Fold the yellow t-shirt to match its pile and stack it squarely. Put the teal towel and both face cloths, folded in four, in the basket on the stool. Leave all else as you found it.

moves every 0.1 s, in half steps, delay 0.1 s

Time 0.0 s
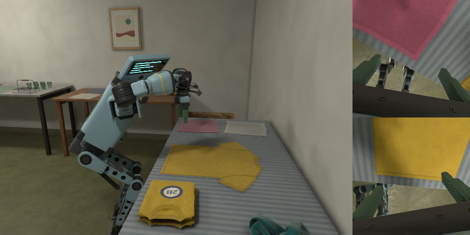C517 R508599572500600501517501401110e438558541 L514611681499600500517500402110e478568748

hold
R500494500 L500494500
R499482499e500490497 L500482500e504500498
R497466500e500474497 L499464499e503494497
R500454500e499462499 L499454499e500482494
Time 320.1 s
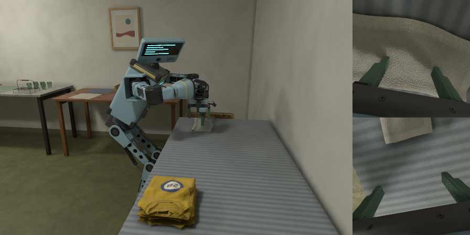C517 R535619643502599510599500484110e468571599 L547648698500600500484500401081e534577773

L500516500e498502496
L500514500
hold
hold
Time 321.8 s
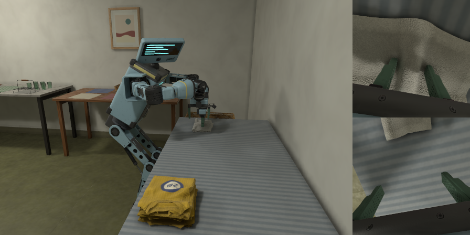C517 R535619643502599510599500484110e468571599 L547650698501600500484500401047e534577773

L500506500501500501492
hold
L500508500500500500493
hold
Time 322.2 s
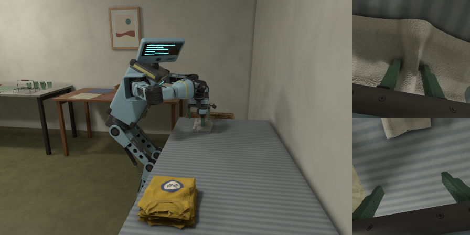C517 R535619643502599510599500484110e468571599 L547650698500600500484500401034e534577772

hold
L499506501500500500492
hold
hold
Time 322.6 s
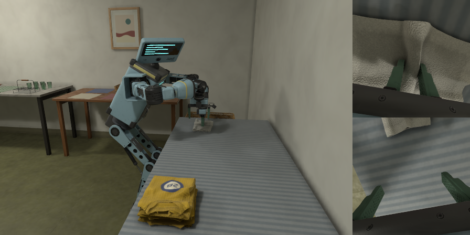C517 R535619643502599510599500484110e468571599 L547650698501600500484500401027e534577773

L500508503501500501500
L500508503501500501492
hold
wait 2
L500506500500500500492
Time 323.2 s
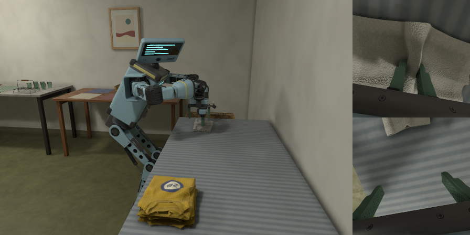C517 R535619643502599510599500484110e468571599 L547650698500600500484500401021e534577772

hold
hold
hold
L499508501501500501492
hold
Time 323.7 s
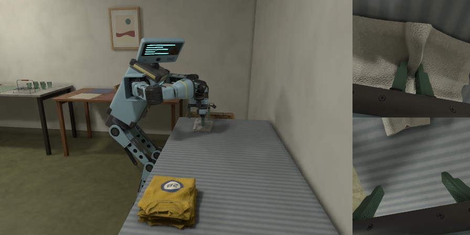C517 R535619643502599510599500484110e468571599 L547650698500600500484500401013e534577772

hold
hold
L500508500500500500494
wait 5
L500496500
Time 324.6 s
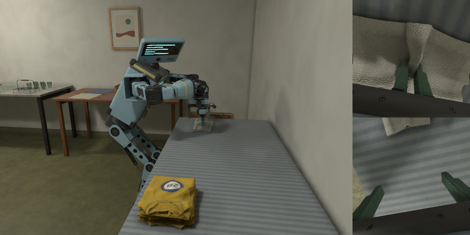C517 R535619643502599510599500484110e468571599 L547650698500600500484500401012e534577773

L500484500
L500474500
L499468501
L499464501
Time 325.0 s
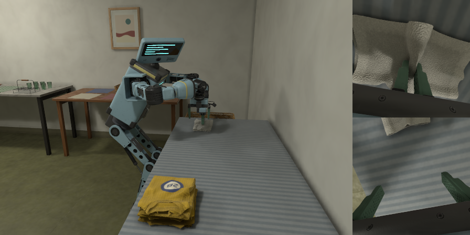C517 R535619643502599510599500484110e468571599 L547645698500600500484500401011e534574773

L500462500
L500460500
L500456500
L501454501
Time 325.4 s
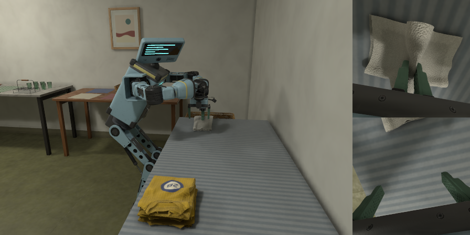C517 R535619643502599510599500484110e468571599 L547636698500600500484500401011e535570774

L500454500
L501454501
L501456501
L503460503501498501500
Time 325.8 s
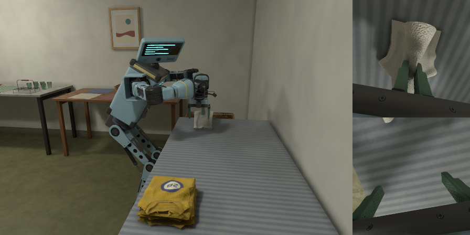C517 R535619643502599510599500484110e468571599 L547625698500600500484500401011e534564775

L503466503501496501500
L504468504500496500500
L503470506500494500500
L503474508500494500500
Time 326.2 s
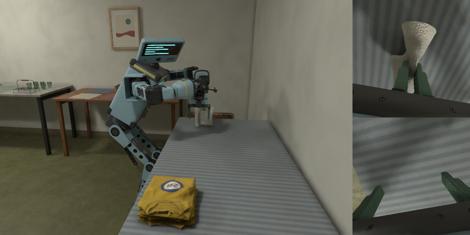C517 R535619643502599510599500484110e468571599 L548619699500600500487500401011e534561776

L503476508501494499500
L504480507500494500500
L504482507500494500500
L503486508
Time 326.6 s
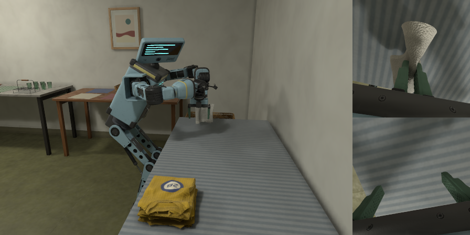C517 R535619643502599510599500484110e468571599 L549615701500600500491500400011e534558777

L502488507500496500500
L502492504
hold
hold
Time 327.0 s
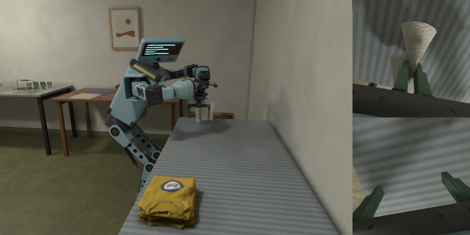C517 R535619643502599510599500484110e468571599 L549613702500600500492500400011e534558778

hold
hold
hold
hold
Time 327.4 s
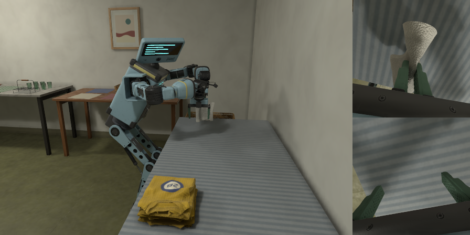C517 R535619643502599510599500484110e468571599 L549613702500600500493500400011e534558778

L503500514500492500500
L509498528500486500500
L512496536500482500500
L511494538500480500500e505490535
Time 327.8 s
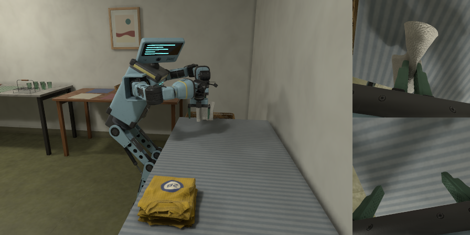C517 R535619643502599510599500484110e468571599 L551613707500600500501500400011e536557783

L513496539501480501500e503486538
L514496541501478501500
L516498545500478500500
L516496548500478500500
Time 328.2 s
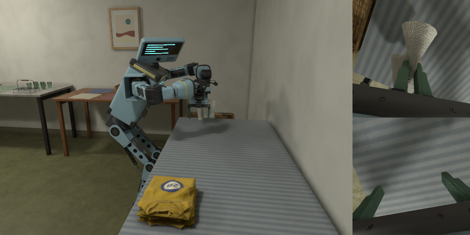C517 R535619643502599510599500484110e468571599 L554612716500600500516500401011e536555792

L517498549500476500500
L519498550500474500500
L522498553500474500500
L522498553500474500500
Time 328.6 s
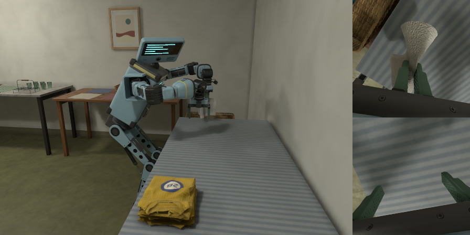C517 R535619643502599510599500484110e468571599 L558611727500600500534500406011e537555802

L523500554500472500500
L523500554500472500500
L526500557500472500500
L526500557500472500500
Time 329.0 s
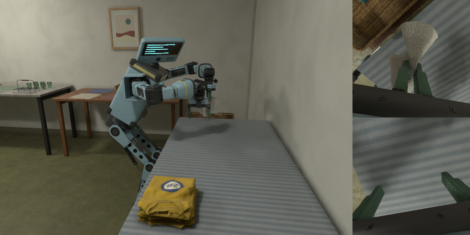C517 R535619643502599510599500484110e468571599 L564611739500600500553500415011e536555812

L527502559500474497500
L529504557498474496500e487496549
L530504558498472496500
L530504558498472496500
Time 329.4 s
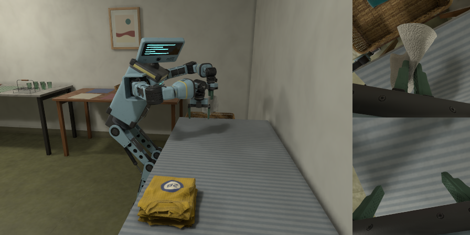C517 R535619643502599510599500484110e468571599 L570612752503600499569498427011e534555822

L533506558498474496500
L533508558497474497500
L534510560497474497500
L534512560498472496500
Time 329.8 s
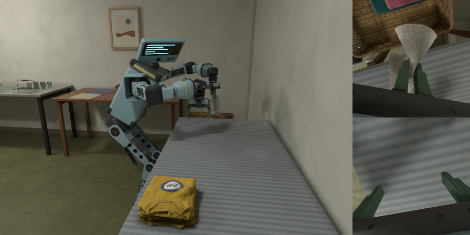C517 R535619643502599510599500484110e468571599 L578614767506600498583494444011e531557831

L534512560498472496500
L534512560498474496500
L536514561498474496500e487506529
L539514561497476494500e487502526
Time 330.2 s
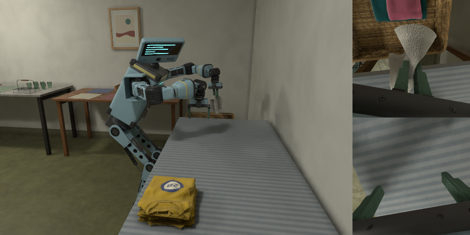C517 R535619643502599510599500484110e468571599 L585617778509600498591492459011e529559837

L539516561497478494500
L539520564497482494500
L542520567497484492500
L545528569497486492500
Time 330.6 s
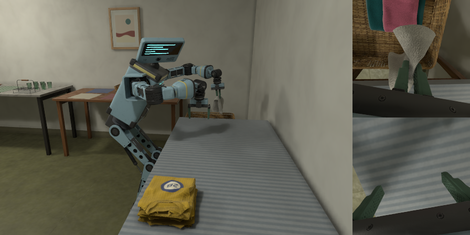C517 R535619643502599510599500484110e468571599 L594621792513599497595486473011e526562842

L542534567498488493500
L540538560498488493500
L534542548498488493500
L530544539497490492500
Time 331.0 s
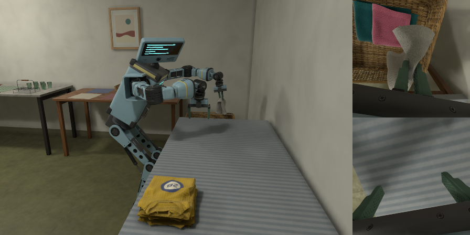C517 R535619643502599510599500484110e468571599 L603629805518598497596482481011e525567845

L524550528498492493500
L516556521498496493500
L513564512
L510562510498500496500
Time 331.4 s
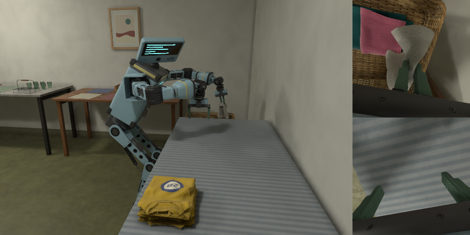C517 R535619643502599510599500484110e468571599 L607642810522597496596477484011e526573845

L504540504
L501512501500498497500
hold
hold
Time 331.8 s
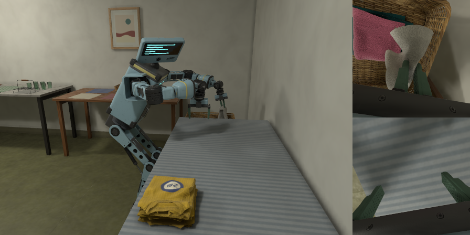C517 R535619643502599510599500484110e468571599 L607647811524597496596476485011e526576845

hold
hold
hold
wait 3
L500512500499500499500e500496500
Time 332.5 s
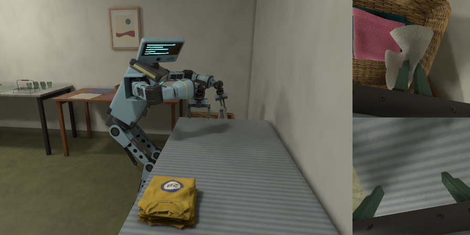C517 R535619643502599510599500484110e468571599 L607647811524597496596476485011e526575845

L500524500e503504497
L500530500500500497500
L497530500
L493530502498500496500
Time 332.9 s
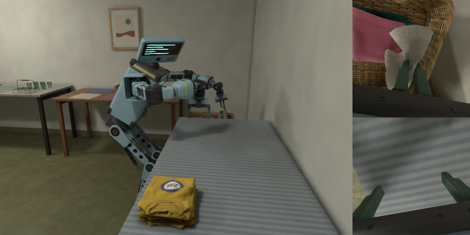C517 R535619643502599510599500484110e468571599 L607652811525597496595475484011e526577844

L490528502498500496500
L483526503500500494500
L477524504500498494500
L475526504498498496500
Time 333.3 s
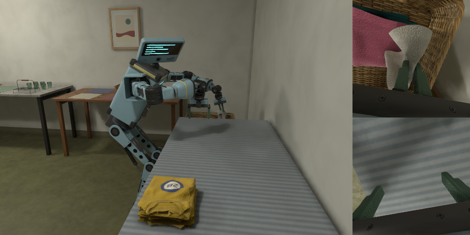C517 R535619643502599510599500484110e468571599 L604658811528596496595472484011e523579848

L476526502497500494500
L475526504498500493500
L472526504500500494500
L472524504500500494500
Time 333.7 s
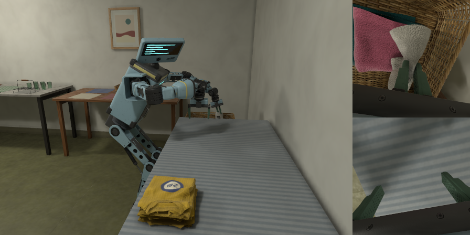C517 R535619643502599510599500484110e468571599 L599663812532595495593468485011e520581852

L473524505498500493500
L475524504498500493500
L476522505498500493500
L477522504498500493500
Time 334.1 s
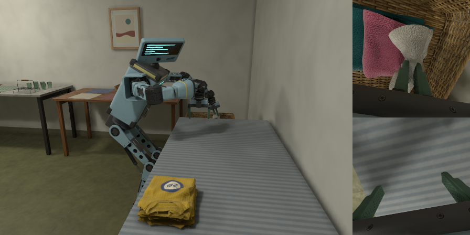C517 R535619643502599510599500484110e468571599 L593669813536593494592464485011e516583856

L477522504498500493500
L477520504498500493500
L477518504498500493500
L480516503498500493500
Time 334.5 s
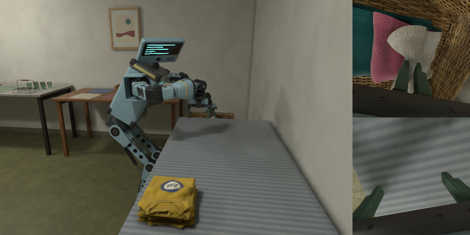C517 R535619643502599510599500484110e468571599 L588673814540591493590459486010e512585860

L482514502500500494500
L480514503500500494500
L480512503498500493500e488502510
L483512503
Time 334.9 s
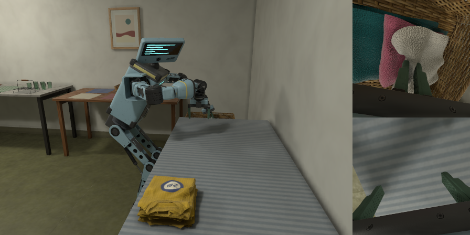C517 R535619643502599510599500484110e468571599 L583676814544589493588455486010e509586862

L484510502498500496500
hold
L497500500
hold
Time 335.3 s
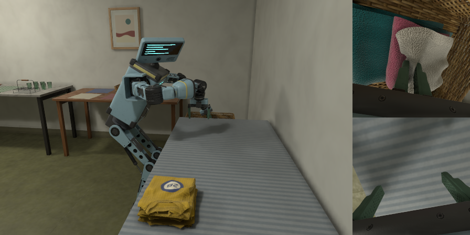C517 R535619643502599510599500484110e468571599 L581678815547588492587453486010e508586863

L500500500
hold
L500500500500500500509
L497500500
L494498500501500501510
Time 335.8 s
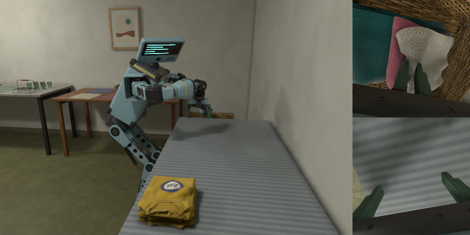C517 R535619643502599510599500484110e468571599 L580678815546588492587453486012e508586863

L493498502501500501507
L494498503500500503506
L493500502
L493498502500500503516
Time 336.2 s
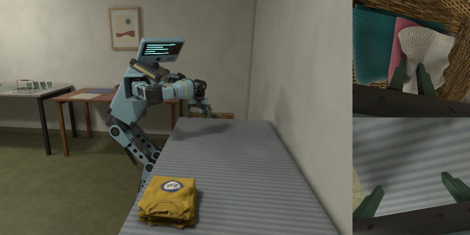C517 R535619643502599510599500484110e468571599 L579678815545589493588455486028e507586864

L493498502
L493498502500500503500
L487500502502500504500
L482500502502500507500
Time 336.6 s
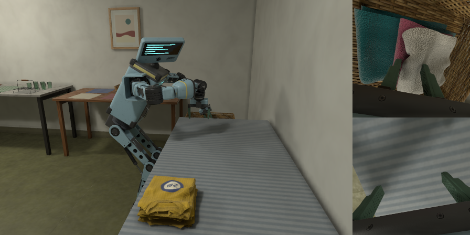C517 R535619643502599510599500484110e468571599 L577677816543590493589457486038e507585864

L477500504502500507500
L479498505502500507500
L479498502502500507500
L480500503502500507500
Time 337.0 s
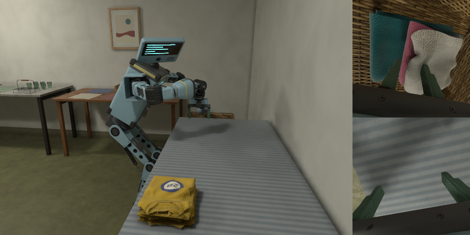C517 R535619643502599510599500484110e468571599 L572677816538592494591462485038e505584866

L480500503502500507500
L482496502499500507506
L486480500500500508500
L492464500503500511512
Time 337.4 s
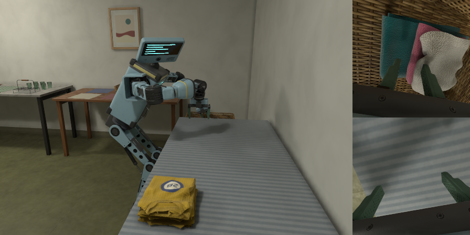C517 R535619643502599510599500484110e468571599 L568675817532594495593467485044e504583867

L496450499503500514500
L498444496502500516513e507472498
L508440488502500516500
L521436481503500517513
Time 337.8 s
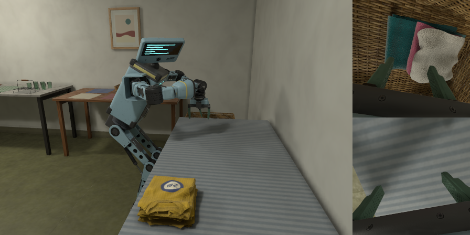C517 R535619643502599510599500484110e468571599 L568663816522597496596478484065e505578867

L530432474503500517500
L536432465502500516513
L534432464502500516500
L530432462502500513511
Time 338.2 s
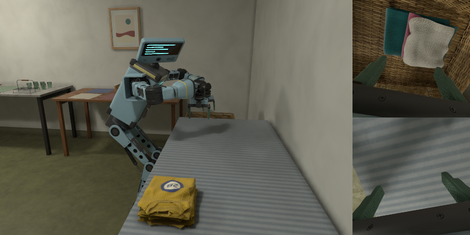C517 R535619643502599510599500484110e468571599 L575648809510599498598490484091e514573859

L527436462503500511500e540472458
L524442462502500510508e538472456
L523446464502500510500
L519452468502500507500
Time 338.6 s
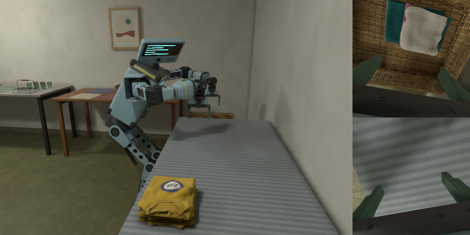C517 R535619643502599510599500484110e468572599 L581635801502600500599498484110e521567850

L511474480
hold
hold
hold
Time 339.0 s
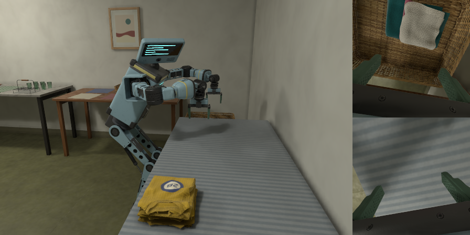C517 R535619643502599510599500484110e468572599 L582632798500600500599500484110e523566848

hold
hold
hold
hold
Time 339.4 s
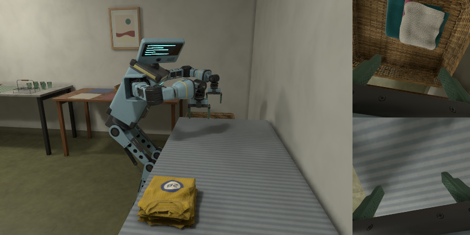C517 R535619643502599510599500484110e468572599 L582632798500600500599500484110e523566848

hold
hold
hold
hold
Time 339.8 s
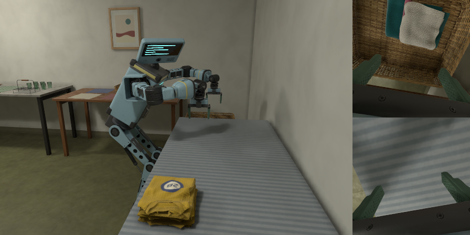C517 R535619643502599510599500484110e468572599 L582632798500600500599500484110e523566848

done
